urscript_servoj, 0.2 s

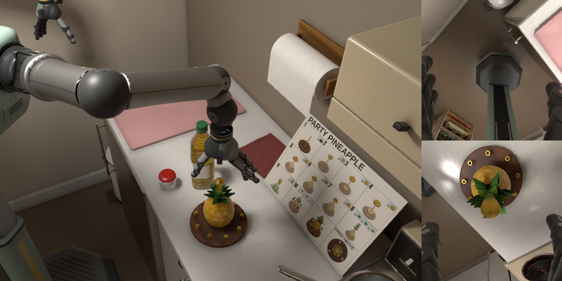R joints 55 127 -77 100 -70 18 144, 141 -708 248, 1 0 -100, 25 -97 0, 126, tips 0 -74 146, 23 96 135, 0 73 147, -23 102 129. L joints 123 19 -125 92 -66 30 -110, 570 124 309, 0 0 -100, 0 -100 0, 126, tips 0 76 145, 23 -74 147, 0 -74 147, -23 -74 147. Torso joints 920. Base. Camera -616 -944 1113, 69 24 -68, 33 -94 0
servoj([0.9530, 2.2202, -1.3450, 1.7370, -1.2189, 0.3100, 2.5082]) # right
rq_move(0) # right
set_thumb([0.000, -0.074, 0.146]) # right
set_index([0.023, 0.096, 0.135]) # right
set_middle([0.000, 0.073, 0.147]) # right
set_ring([-0.023, 0.102, 0.129]) # right
servoj([2.1429, 0.3322, -2.1748, 1.6034, -1.1560, 0.5241, -1.9252]) # left
rq_move(0) # left
set_thumb([0.000, 0.076, 0.145]) # left
set_index([0.023, -0.074, 0.147]) # left
set_middle([0.000, -0.074, 0.147]) # left
set_ring([-0.023, -0.074, 0.147]) # left
set_torso([0.920])
set_base([0.000, 0.000, 0.0000])

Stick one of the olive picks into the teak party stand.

servoj([0.9530, 2.2209, -1.3429, 1.7406, -1.2178, 0.3066, 2.5076]) # right
rq_move(1) # right
set_thumb([0.000, -0.075, 0.145]) # right
set_index([0.023, 0.103, 0.129]) # right
set_middle([0.000, 0.073, 0.146]) # right
set_ring([-0.023, 0.102, 0.130]) # right
set_base([0.000, 0.000, -0.0003])
